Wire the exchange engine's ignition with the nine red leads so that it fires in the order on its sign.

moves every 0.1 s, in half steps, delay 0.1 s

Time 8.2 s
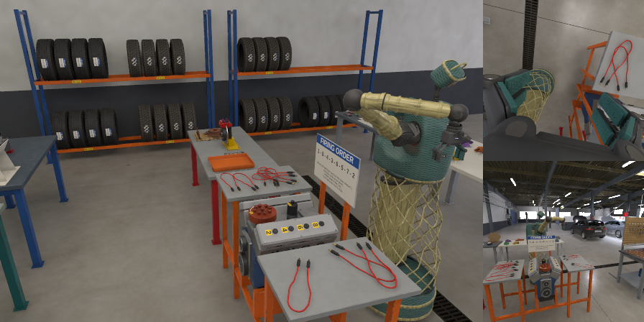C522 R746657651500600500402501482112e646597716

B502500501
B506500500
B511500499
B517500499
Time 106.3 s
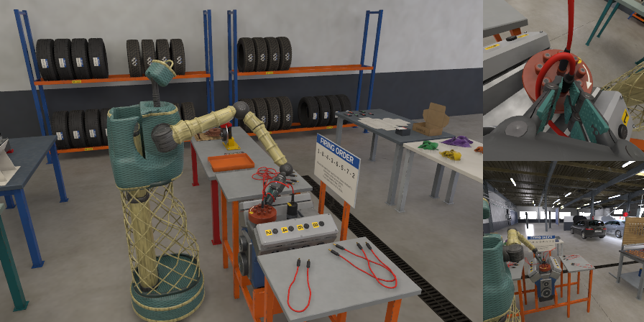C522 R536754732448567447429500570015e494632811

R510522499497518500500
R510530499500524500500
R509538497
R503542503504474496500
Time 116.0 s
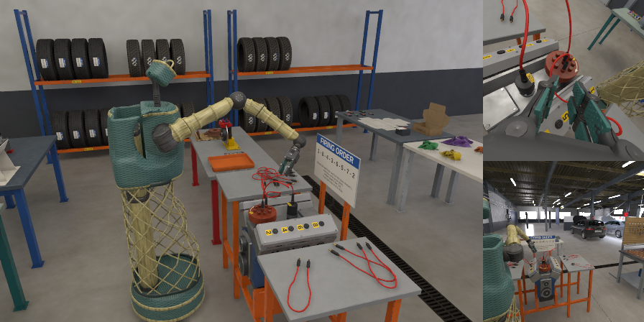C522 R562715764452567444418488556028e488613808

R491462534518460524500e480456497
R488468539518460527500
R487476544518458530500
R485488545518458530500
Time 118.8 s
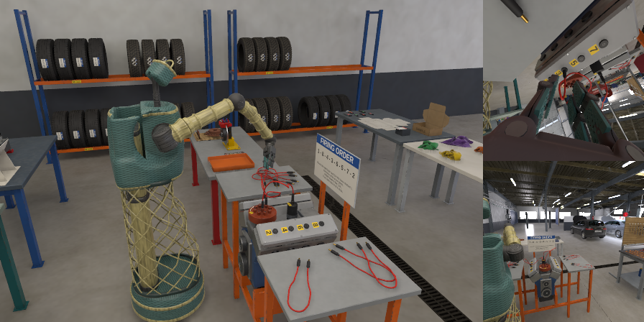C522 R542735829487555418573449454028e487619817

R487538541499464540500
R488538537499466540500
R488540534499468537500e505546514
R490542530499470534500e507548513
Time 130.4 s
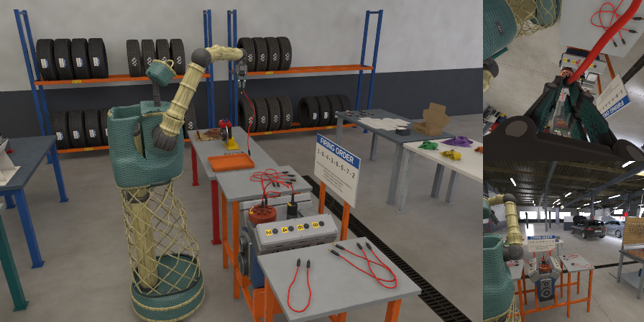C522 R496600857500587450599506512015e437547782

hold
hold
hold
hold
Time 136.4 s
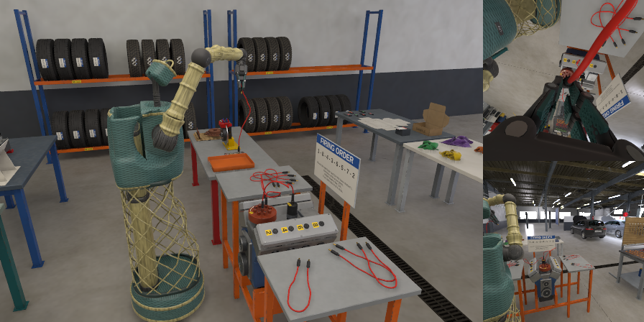C522 R496600857500587450599506512015e437547782

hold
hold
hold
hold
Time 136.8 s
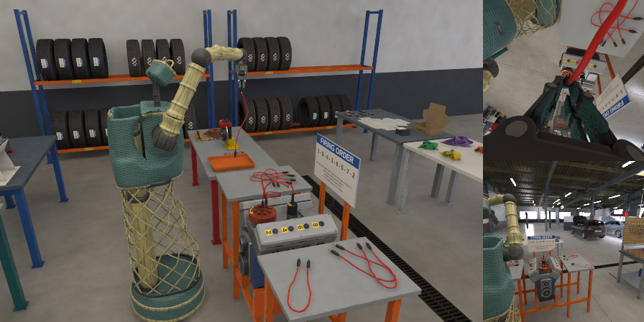C522 R496600857500587450599506512015e437547782

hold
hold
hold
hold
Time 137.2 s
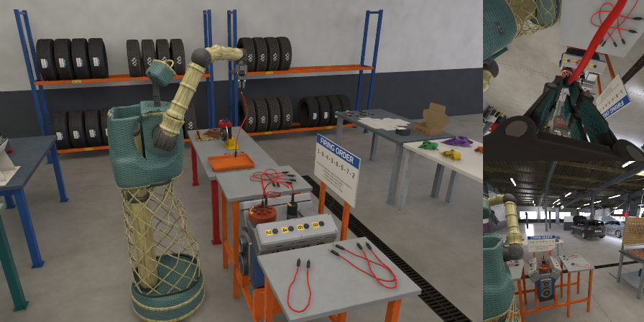C522 R496600857500587450599506512015e437547782

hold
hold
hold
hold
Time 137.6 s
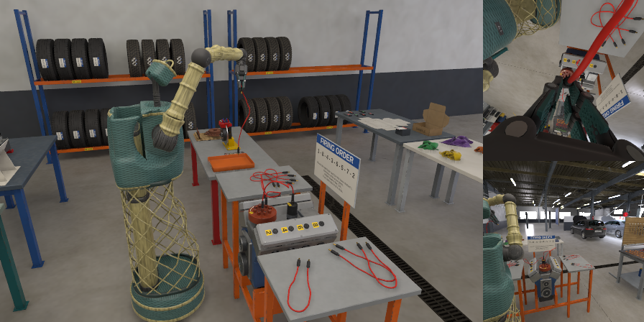C522 R496600857500587450599506512015e437547782

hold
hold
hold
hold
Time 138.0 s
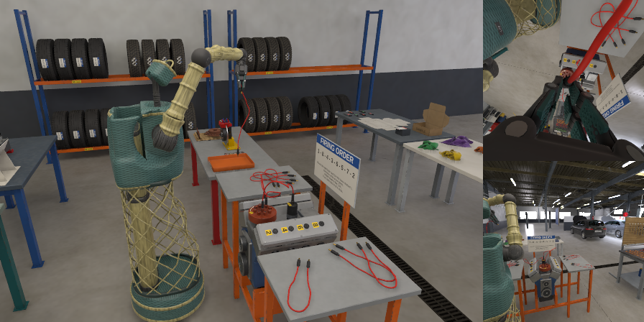C522 R496600857500587450599506512015e437547782

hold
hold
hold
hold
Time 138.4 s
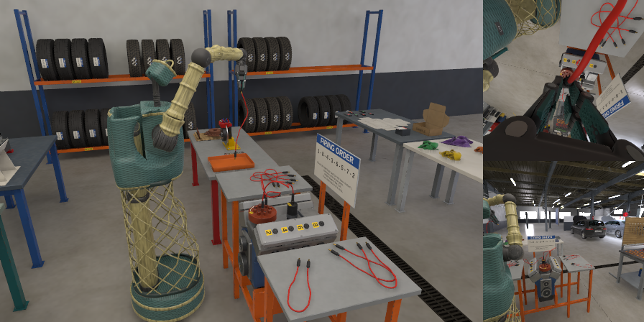C522 R496600857500587450599506512015e437547782

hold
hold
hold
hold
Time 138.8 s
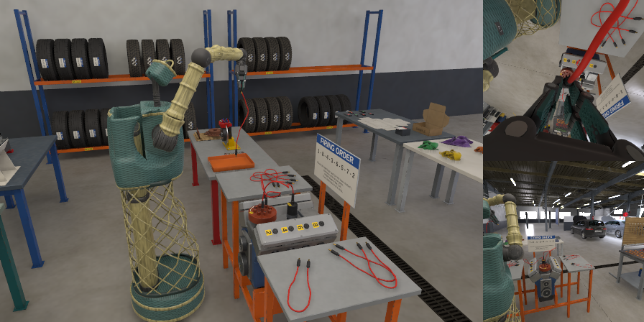C522 R496600857500587450599506512015e437547782

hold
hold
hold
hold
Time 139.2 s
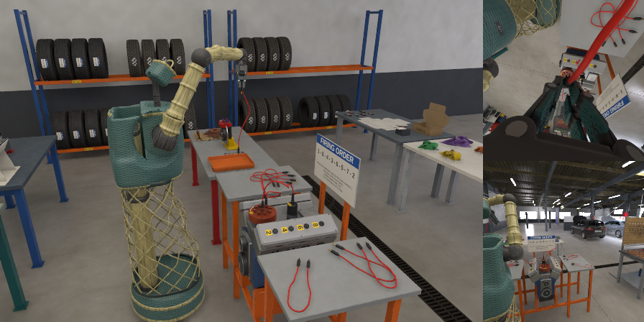C522 R496600857500587450599506512015e437547782

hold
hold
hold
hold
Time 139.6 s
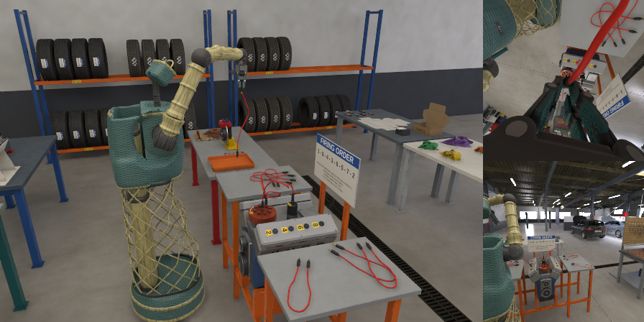C522 R496600857500587450599506512015e437547782

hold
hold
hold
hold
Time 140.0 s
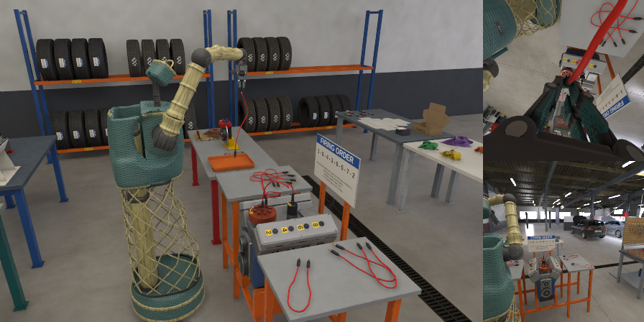C522 R496600857500587450599506512015e437547782

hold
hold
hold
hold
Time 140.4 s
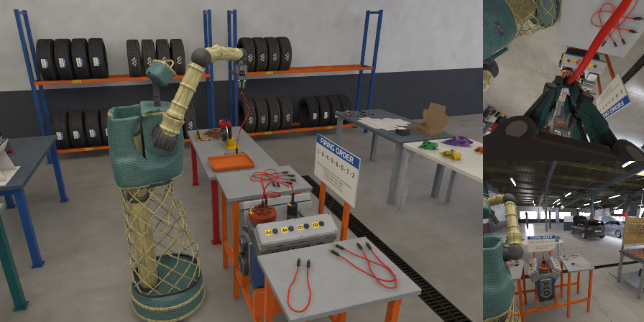C522 R496600857500587450599506512015e437547782

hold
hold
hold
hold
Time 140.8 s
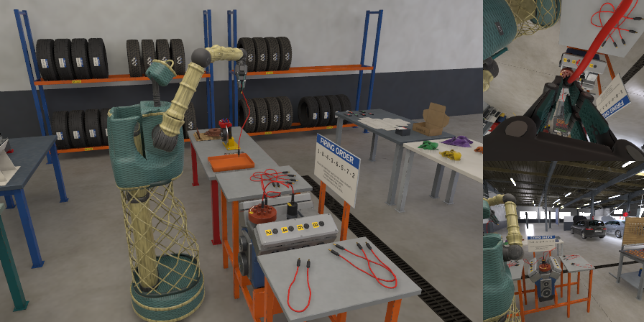C522 R496600857500587450599506512015e437547782

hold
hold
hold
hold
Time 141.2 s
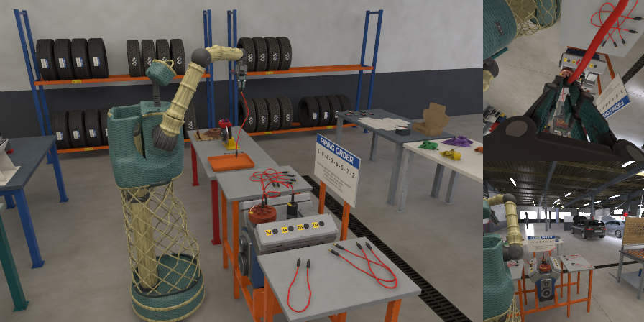C522 R496600857500587450599506512015e437547782

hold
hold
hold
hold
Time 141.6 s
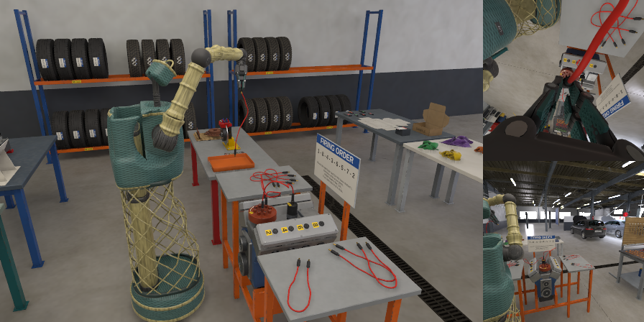C522 R496600857500587450599506512015e437547782

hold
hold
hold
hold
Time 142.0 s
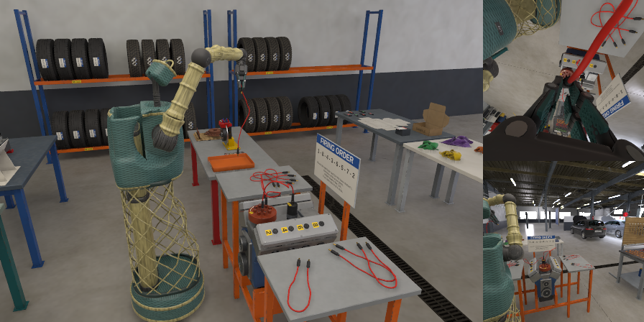C522 R496600857500587450599506512015e437547782

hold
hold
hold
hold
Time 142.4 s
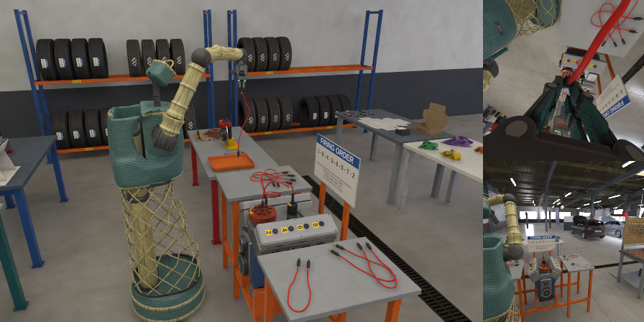C522 R496600857500587450599506512015e437547782

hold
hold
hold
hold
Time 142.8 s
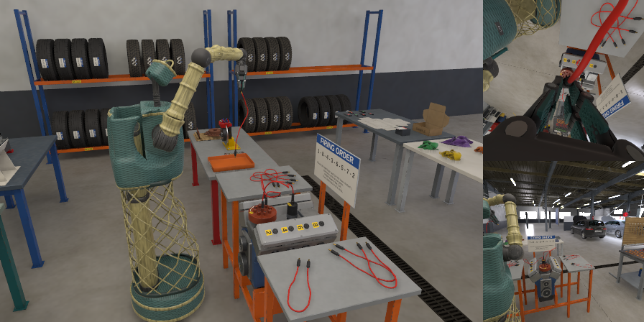C522 R496600857500587450599506512015e437547782

R500500500
R503508494
R507518487503500500500
R516538476504500501500
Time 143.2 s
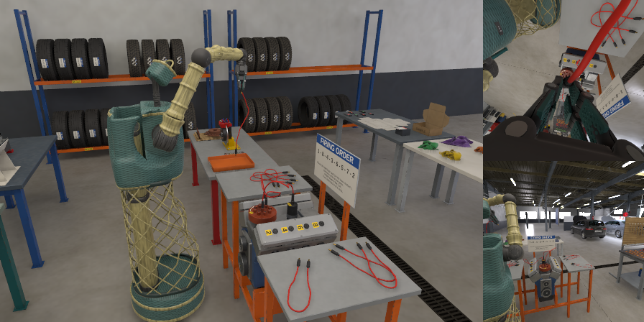C522 R496602856501587450599506512015e438547780

R523556464506498500500
R532572452507498502500
R538582447508498500500e536512443
R539590445508498500500e541516441
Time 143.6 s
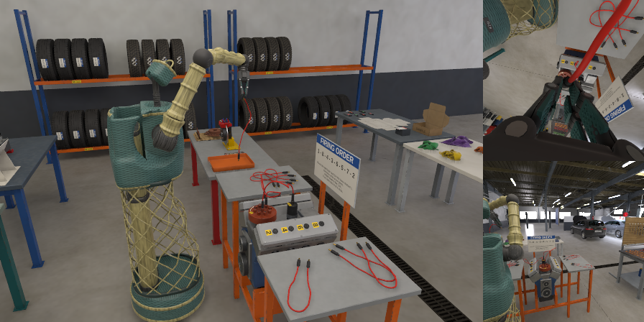C522 R502615848500589454599507513015e443549771

R539592445510498502500e540516444
R539590454510498502500e540518453
R539592465508498500500e543524464
R541592482510498499500e546528478
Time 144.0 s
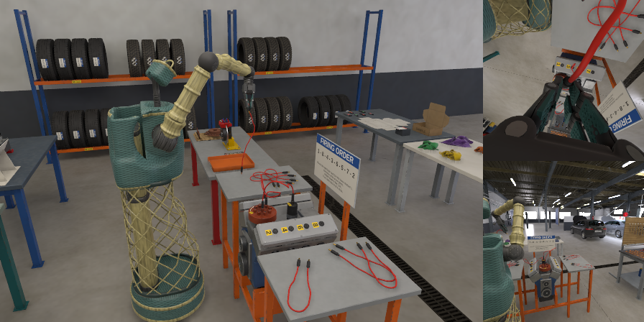C522 R511635837500591459599506515015e453553761

R544592496510498499500e548532492
R544596508508496500500e552538505
R545600515508496500500e555544514
R546602519508498500500e555548516
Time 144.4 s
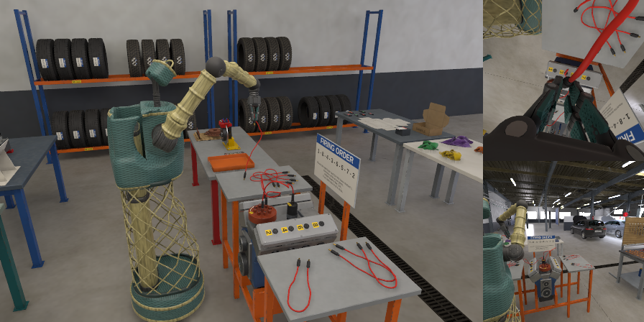C522 R520656836501594465598506517015e464561762

R548602521510498499500e553552518
R548600521511498500500e553554518
R548600518511496500500e552554516
R548596512510496499500e551556512
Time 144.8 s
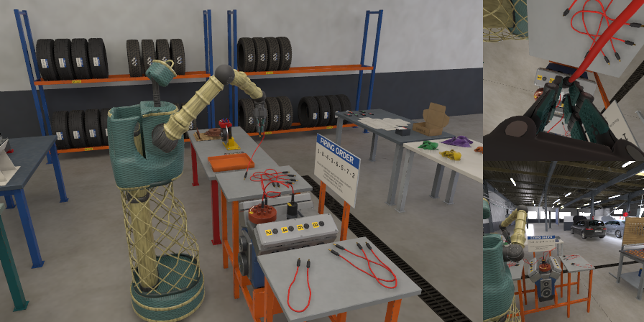C522 R531678840500596471598505518015e476573766

R549594502510498499500e549558505
R553582485510498499500e544552488
R554572464510498499500e541546471
R557564441510498499500e536542454
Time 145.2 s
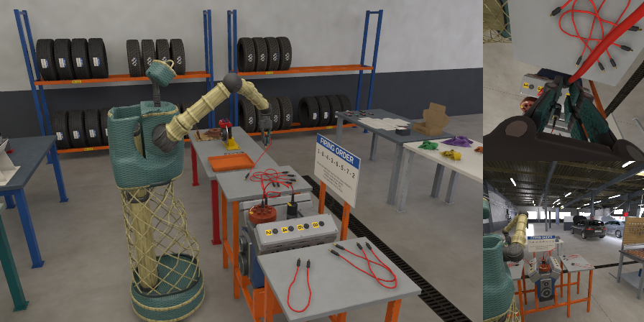C522 R542698839501597477598504520015e485585764

R561556427510498499500e531538440
R561552422508496500500e528538437
R561554419508498500500e526540435
R561554419510498499500e525544434
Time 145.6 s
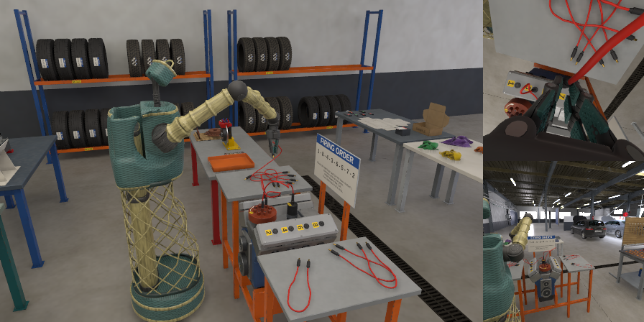C522 R555711823501599483597503523015e492593751

R561552422510498499500e522544437
R558550422507498499500e521546441
R555550424507498499500
R552552430507498499500
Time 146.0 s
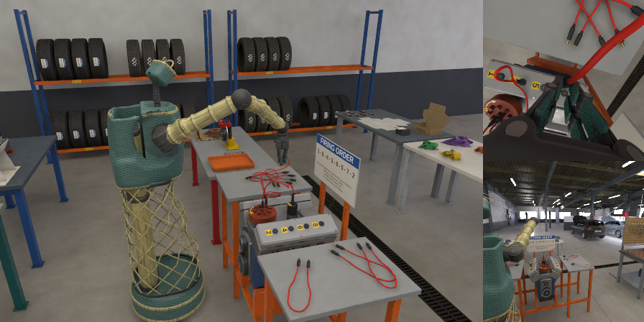C522 R568722806501599489597502524015e497604738

R545556437507498499500
R532558450506498500500
R523560461504498499500e515544475
R513560471e514542483
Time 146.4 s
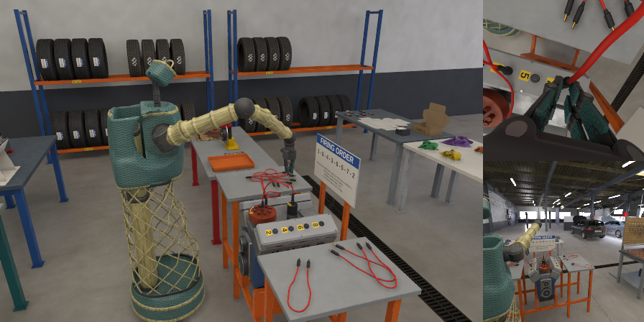C522 R576733794501600494597501525015e499611732

R509558478501500499500
R505552482
R503542486
R500530492
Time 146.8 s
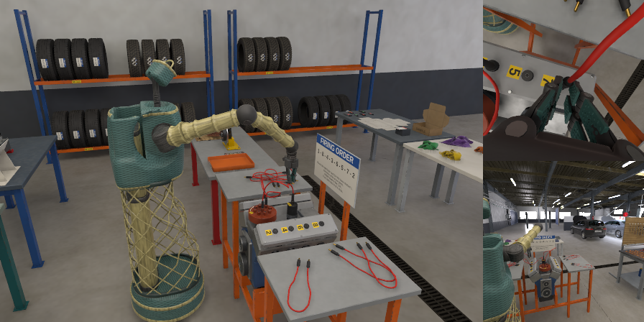C522 R578747788501600495597500525015e502621730

R499516496
R499506499
R500502500
hold
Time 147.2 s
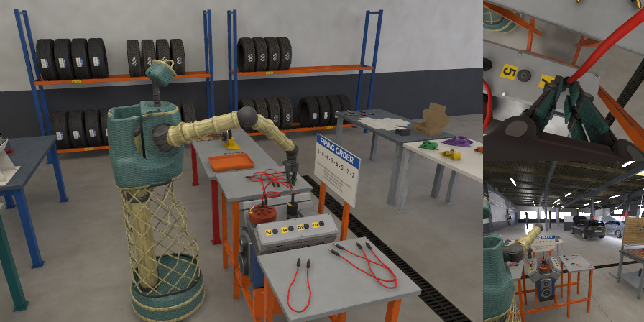C522 R579751787502600495597500525015e503622730

hold
hold
R499510493503500500500
R500520486
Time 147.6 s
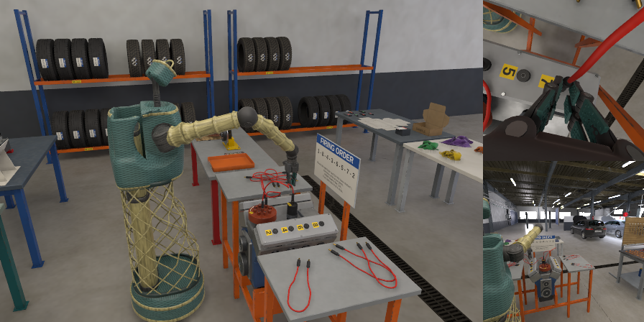C522 R579751787501600495597500525015e503623730

R503526480
R506522483
R502516490
R497508500
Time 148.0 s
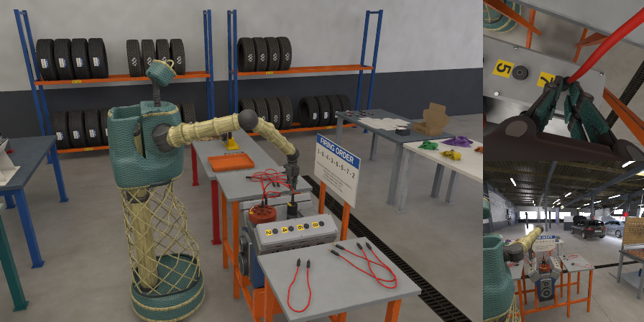C522 R580756783501600496597500525015e504625728

R497504503
R497504503
R500506500501500501500
R499508499
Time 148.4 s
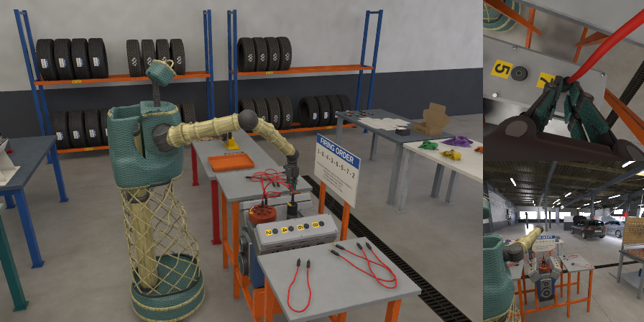C522 R579757784502600496597500525015e504626729

R501510496e500512489
R500512494
R502514493
hold
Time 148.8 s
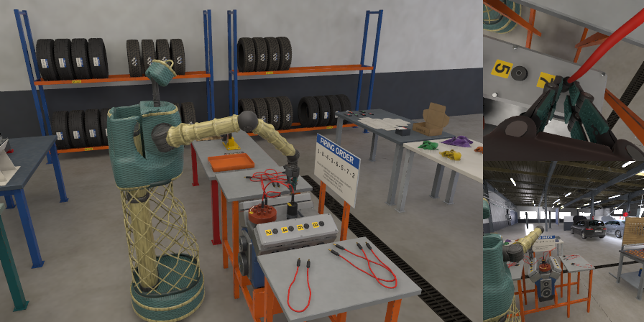C522 R579757783501600497597500525015e504627727

hold
R499500499
R497490500500500500500
R499490504
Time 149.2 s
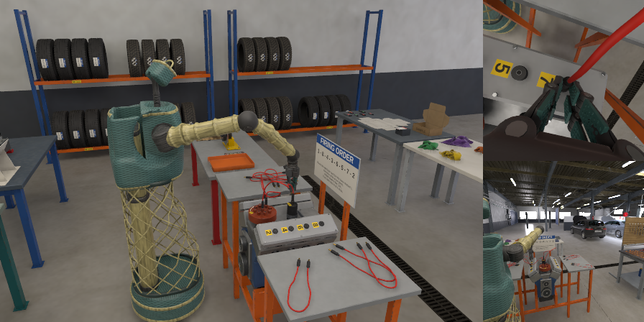C522 R579757783501600497597500525015e504627726

R499494501
R497502503
R499506504
R499508504
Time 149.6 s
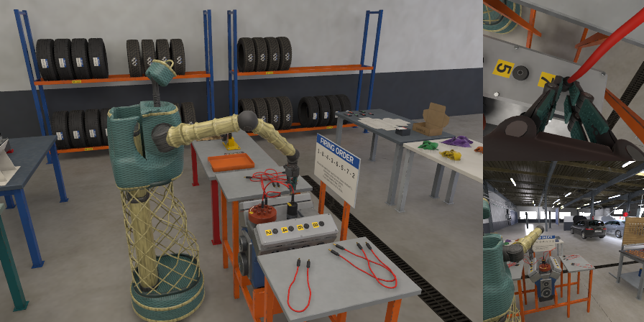C522 R579757783501600497597500525015e504627727

R499508501
hold
R497512500
R500514497
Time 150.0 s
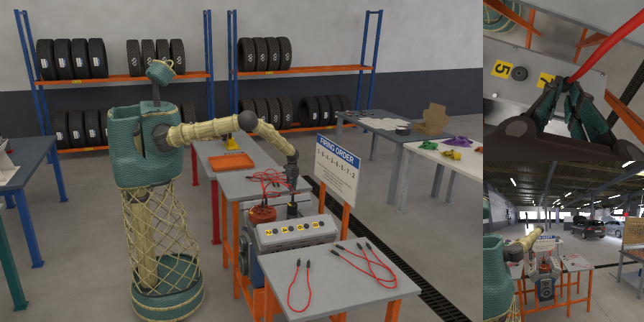C522 R579757783501600497597500525015e504627727

R500516494
R502516493
hold
hold
